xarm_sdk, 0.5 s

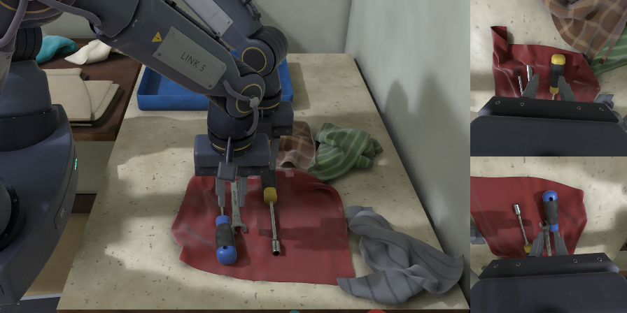R 461 -109 85, 1 12 -99, -100 9 0, 20. L 528 17 60, 0 -2 -100, 99 -11 0, 39. Base. Camera 398 -712 611, 9 80 -59, 99 -11 0
right.set_servo_cartesian([461.0, -109.0, 85.1, 179.8, 6.6, -95.0])
right.set_gripper_position(156)
left.set_servo_cartesian([528.3, 17.0, 59.9, 179.9, 1.2, 83.6])
left.set_gripper_position(303)
base.move(0.0, 0.0, 0.0)

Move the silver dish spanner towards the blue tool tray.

right.set_servo_cartesian([469.3, -68.3, 66.4, 179.8, 6.9, -94.1])
left.set_servo_cartesian([492.9, 44.6, 52.1, 179.9, 4.5, 85.2])
base.move(0.0, 0.1, 0.0)
